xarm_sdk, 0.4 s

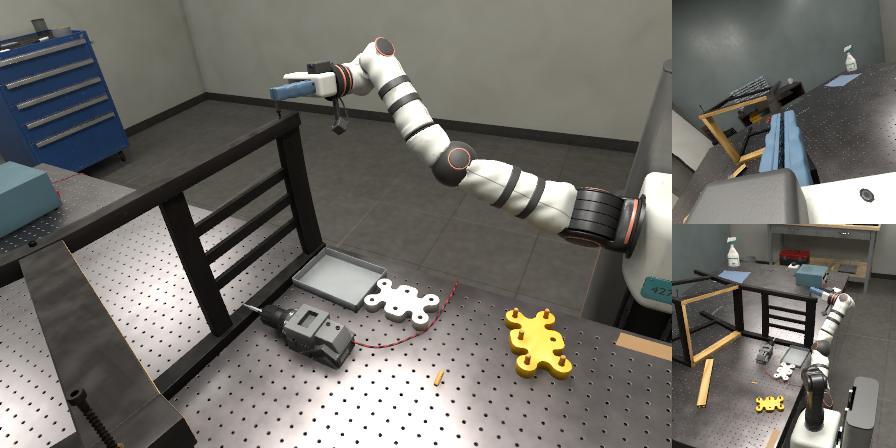R 244 -708 372, 94 -34 10, -32 -93 -16, 3. Camera 876 -182 627, -68 -47 -56, -51 86 -10
arm.set_servo_cartesian([244.2, -708.0, 371.8, -57.8, -79.4, -141.5])
arm.set_gripper_position(25)

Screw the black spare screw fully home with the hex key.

arm.set_servo_cartesian([244.4, -707.1, 370.6, -57.8, -79.4, -141.6])
arm.set_gripper_position(0)
